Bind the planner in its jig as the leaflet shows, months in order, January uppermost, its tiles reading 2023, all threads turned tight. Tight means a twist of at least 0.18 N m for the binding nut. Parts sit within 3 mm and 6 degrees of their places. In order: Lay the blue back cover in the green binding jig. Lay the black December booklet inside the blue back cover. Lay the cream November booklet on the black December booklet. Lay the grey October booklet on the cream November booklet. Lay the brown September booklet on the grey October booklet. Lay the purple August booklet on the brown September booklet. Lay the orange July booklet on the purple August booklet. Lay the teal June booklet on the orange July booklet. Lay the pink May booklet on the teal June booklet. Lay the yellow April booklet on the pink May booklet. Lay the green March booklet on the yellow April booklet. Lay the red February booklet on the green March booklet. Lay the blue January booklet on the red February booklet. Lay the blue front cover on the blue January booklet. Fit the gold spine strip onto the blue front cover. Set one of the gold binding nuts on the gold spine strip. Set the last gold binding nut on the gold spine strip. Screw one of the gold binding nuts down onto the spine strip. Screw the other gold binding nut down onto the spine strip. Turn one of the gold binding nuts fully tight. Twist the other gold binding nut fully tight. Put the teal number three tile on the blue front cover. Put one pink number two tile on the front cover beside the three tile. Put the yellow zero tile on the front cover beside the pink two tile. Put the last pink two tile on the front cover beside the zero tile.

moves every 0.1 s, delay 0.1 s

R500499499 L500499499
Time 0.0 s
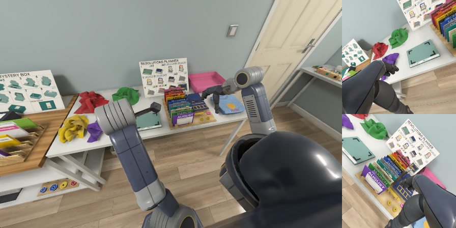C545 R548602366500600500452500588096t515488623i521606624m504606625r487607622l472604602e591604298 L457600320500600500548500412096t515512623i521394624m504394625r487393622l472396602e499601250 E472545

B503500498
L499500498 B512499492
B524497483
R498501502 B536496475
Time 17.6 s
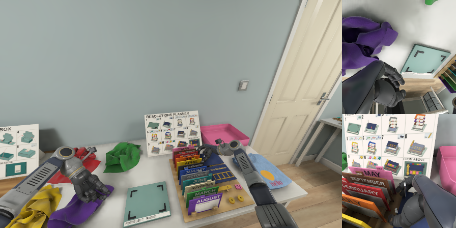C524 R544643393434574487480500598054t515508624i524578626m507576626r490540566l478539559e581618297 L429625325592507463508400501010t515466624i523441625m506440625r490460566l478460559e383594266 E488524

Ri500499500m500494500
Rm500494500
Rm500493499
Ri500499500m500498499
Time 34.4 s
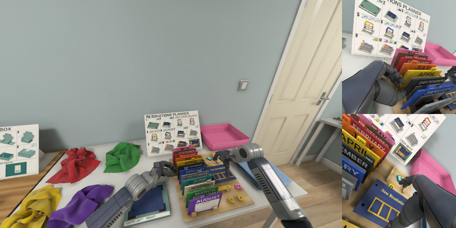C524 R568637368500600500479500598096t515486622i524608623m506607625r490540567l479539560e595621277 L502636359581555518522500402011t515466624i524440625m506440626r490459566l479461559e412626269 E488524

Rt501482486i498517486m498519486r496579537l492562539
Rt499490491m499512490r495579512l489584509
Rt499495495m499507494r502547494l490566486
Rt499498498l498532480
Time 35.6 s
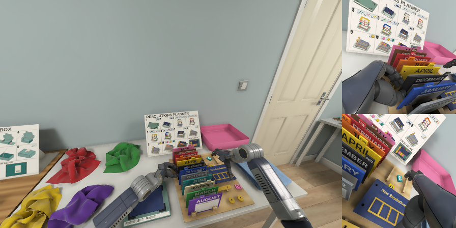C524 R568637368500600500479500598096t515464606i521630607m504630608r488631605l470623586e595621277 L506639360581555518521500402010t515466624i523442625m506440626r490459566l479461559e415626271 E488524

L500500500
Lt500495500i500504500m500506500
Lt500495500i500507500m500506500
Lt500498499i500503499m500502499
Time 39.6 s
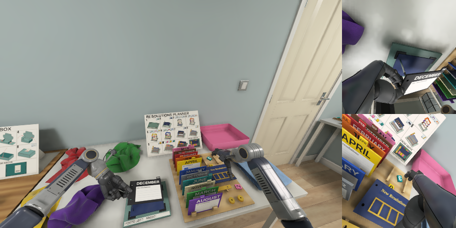C524 R568637368500600500479500598096t515464606i521630607m504630608r488631605l470623586e595621277 L451632330592507463508400502000t516460624i524446625m507447625r490458556l478458551e391602272 E488524

L499505499505500494500
L499505499504500495500
L500505499502500497500
L500505499
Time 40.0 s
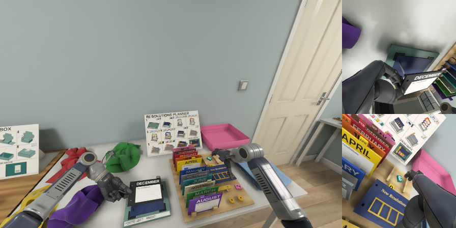C524 R568637368500600500479500598096t515464606i521630607m504630608r488631605l470623586e595621277 L451634330593503463502400497000t516460624i524446625m507447625r490458556l478458551e392605270 E488524

L500505499e500498502
L500505499
L499504499
hold
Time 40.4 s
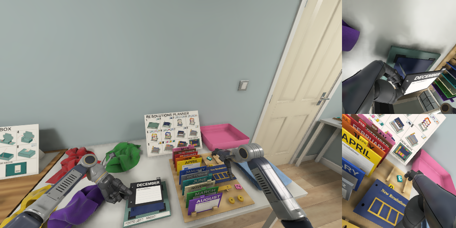C524 R568637368500600500479500598096t515464606i521630607m504630608r488631605l470623586e595621277 L451636330593503463501400497000t516460624i524446625m507447625r490458556l478458551e391605270 E488524

L500500499
hold
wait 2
Li498509497m499506497r500499500
L501499499
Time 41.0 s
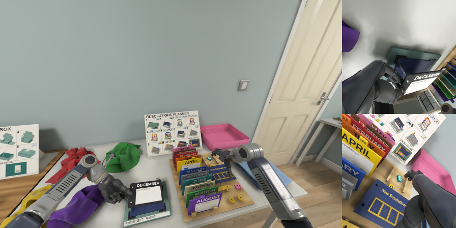C524 R568637368500600500479500598096t515464606i521630607m504630608r488631605l470623586e595621277 L451637330593503463502400497000t516460624i524446625m507447625r490458556l478458551e392605270 E488524

hold
hold
hold
L500505499499501505500
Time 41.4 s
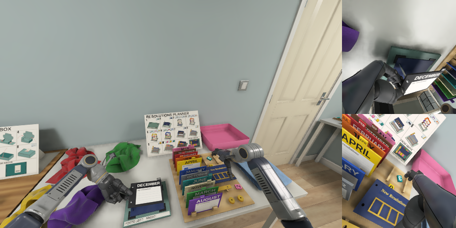C524 R568637368500600500479500598096t515464606i521630607m504630608r488631605l470623586e595621277 L451637330593503463502400497000t516460624i524446626m507447625r490457556l478458551e392605270 E488524

L500511499498501510500
L500512499498500511500
L500509499498499510500t501488495i499507497m499505498
L499505499499500507500t500496498i500502499m500502499
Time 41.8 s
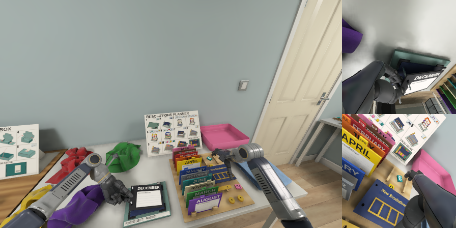C524 R568637368500600500479500598096t515464606i521630607m504630608r488631605l470623586e595621277 L451641330591514462515401499000t516460624i524446626m507447625r490457556l478458551e392604272 E488524

L497502500500500503500t500501500i500499500m500499500
L492500502500500501500t500502500i500498500m500498500
L486498505t500502500i500496500m500496500
L483490506504500501500i500497500
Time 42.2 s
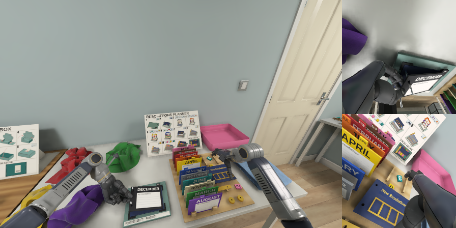C524 R568637368500600500479500598096t515464606i521630607m504630608r488631605l470623586e595621277 L449642331591518462520402500003t516463624i524444626m507445625r490457556l478458551e392602273 E488524

L483480506509501501500t500503500i499496500m500496500
R500499498 L488467503515502501500t500502500e485486490
L494458501520502502500t500502500i500498500m500498500r500501502l500501501e481486484
L503460498524502502500r500502506l501502505e483493481
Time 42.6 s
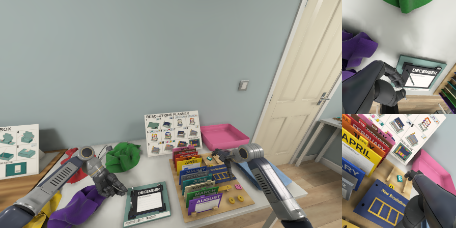C524 R568637368500600500479500598096t515464606i521630607m504630608r488631605l470623586e595621277 L443632334590526464522404483010t516465624i523440626m507441625r490457556l478458551e388598271 E488524

L511470496525503500500r500501505l500501504e487502479
L519483495526503499500r500501503l501501506
L525493493526504499500r500502503
L527497492526504499500r500502504l501501504
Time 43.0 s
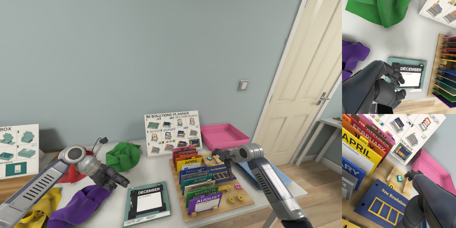C524 R568637368500600500479500598096t515464606i521630607m504630608r488631605l470623586e595621277 L450621333588541474520421442011t516466624i524439626m507440625r490460562l478460557e382601259 E488524

L528499492526504498500t499501500m499500500l500500502
L529499492526503499500r500500502l500500501e505524479
L530499492526502501500r500499501e506521480
L531499491526500503500r500499501
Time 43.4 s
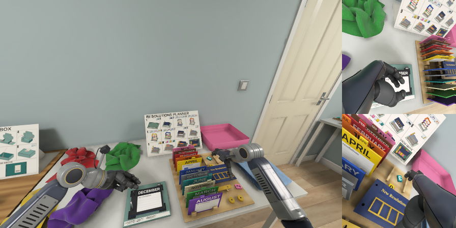C524 R568637368500600500479500598096t515464606i521630607m504630608r488631605l470623586e595621277 L461621330587548486517446418012t515467624i524439626m506440625r490461565l478461559e383609252 E488524

L532499490526499505500
L533499490526498505500
L534501492524498505500
L535505496519499504500
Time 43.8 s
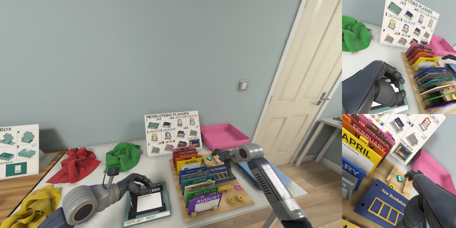C524 R568637368500600500479500598096t515464606i521630607m504630608r488631605l470623586e595621277 L476622328583555508520483404012t515467624i524439626m506440625r490460566l478461559e389620245 E488524

L537511499513499503500e528525501
L539517503507499501500
L540521507
L539522508
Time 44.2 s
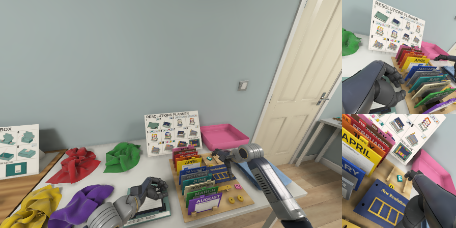C524 R568637368500600500479500598096t515464606i521630607m504630608r488631605l470623586e595621277 L493627329581556518521500402012t515467624i524439626m506440625r490460566l478461559e401631245 E488524

L536521507e527511514
L527516505
L516509504
L506504502
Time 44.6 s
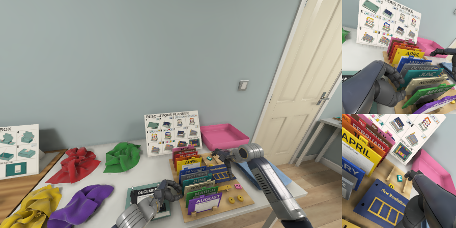C524 R568637368500600500479500598096t515464606i521630607m504630608r488631605l470623586e595621277 L508636332581556518521500402012t515467624i524439626m506440625r490460566l478461559e414636251 E488524

hold
L499500499
hold
L501500499
L506503500
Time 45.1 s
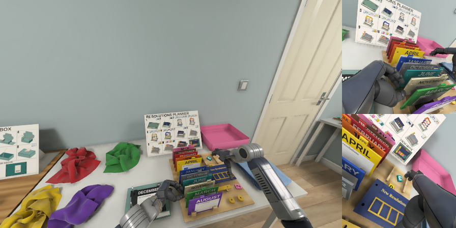C524 R568637368500600500479500598096t515464606i521630607m504630608r488631605l470623586e595621277 L508636332581556518522500402012t515467624i524439626m506440625r490460566l478461559e415637251 E488524

L510507502
L510507502
L508505500
L504503500
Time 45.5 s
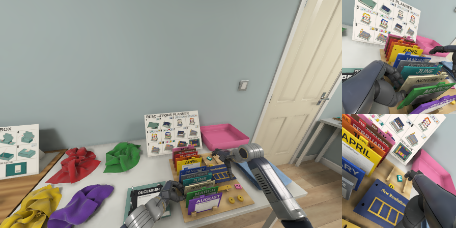C524 R568637368500600500479500598096t515464606i521630607m504630608r488631605l470623586e595621277 L512639333581556518521500402012t515467624i524440625m506440625r490460566l478461559e417637252 E488524

Lt500497500i500504500m500503500
Lt500496500i500504500m500504500
Li500505500
Lt500496500i500505500m500504500
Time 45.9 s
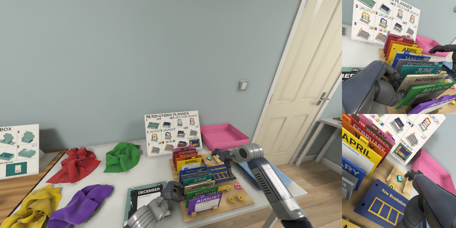C524 R568637368500600500479500598096t515464606i521630607m504630608r488631605l470623586e595621277 L513640333581556518522500402007t515465624i524444625m506443625r490460566l478461559e418638252 E488524

Lt500496500i500505500m500504500
Lt500501500i500501500m500504500
Lt500497499i499502499m500500499
Lt501490497i499505498m500502498r500500499l501500499
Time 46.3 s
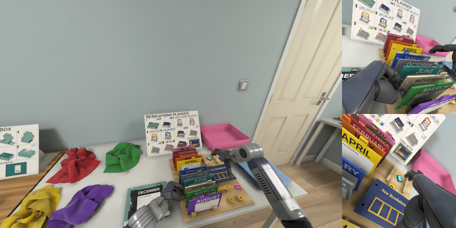C524 R568637368500600500479500598096t515464606i521630607m504630608r488631605l470623586e595621277 L513640333581556518522500402002t515463625i524447626m506446625r490460566l478461559e418638252 E488524

Lt502483494i498507497m500505497r500500497l501500497
Lt502482494i498508497m500507497
Li497509497r500500497
Lt502484494i498509496r500500497l501500498
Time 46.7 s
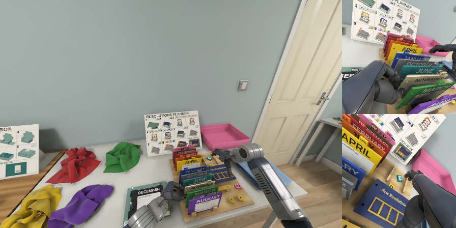C524 R568637368500600500479500598096t515464606i521630607m504630608r488631605l470623586e595621277 L513640333581556518522500402000t515461624i524447626m506447625r490460563l479461557e418638252 E488524

L499499499i498510496l501500498
L495495498r500500497l500500498
L490490497r500500497l500500498
L483484495e486494499
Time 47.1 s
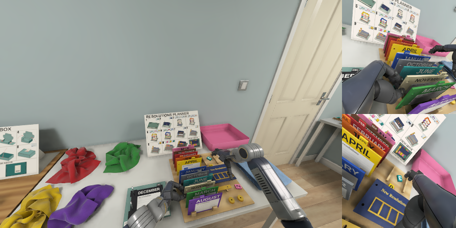C524 R568637368500600500479500598096t515464606i521630607m504630608r488631605l470623586e595621277 L512638333581556518522500402000t515461624i524448626m507447625r490460560l479461554e417637252 E488524

L476480494r500499498l500499498
L467479492
L460479491e471490487
L456480489i497509497r500499499l500499499e467486484
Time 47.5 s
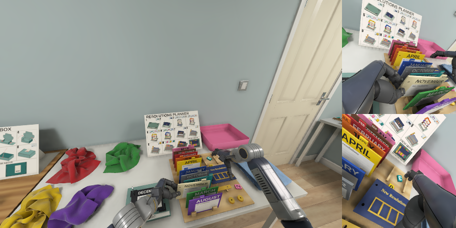C524 R568637368500600500479500598096t515464606i521630607m504630608r488631605l470623586e595621277 L502631331581556518522500402000t515461624i524448625m507447625r490460558l479460552e411635249 E488524

L455481489e465482481
L457482490498501500500
L460485493494501499500i498509496r499499499l500499499
L467490497487500498500
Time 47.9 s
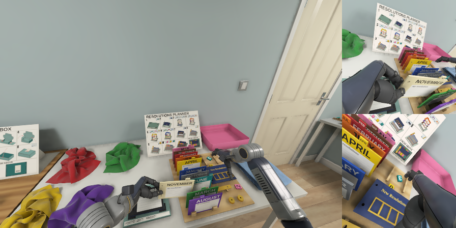C524 R568637368500600500479500598096t515464606i521630607m504630608r488631605l470623586e595621277 L483623327581556517522499402000t515461624i524448626m507447625r490459557l478459552e396628241 E488524

L474495501481500496500
L479498504478500495500
L482499504476500495500e485474521
L483500504475500495500
